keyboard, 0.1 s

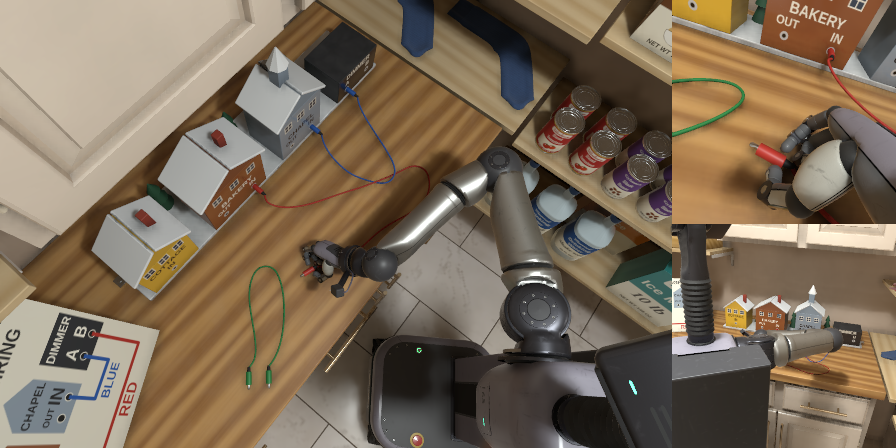R -12 990 227, -41 86 -31, -57 2 82, 9, tips 14 24 91, 14 55 92, 5 36 62, -8 34 55. Base. Camera 989, 4 95 32, 100 -5 0

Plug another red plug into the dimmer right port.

> x4 thumb 0 4 0 index 0 -5 0
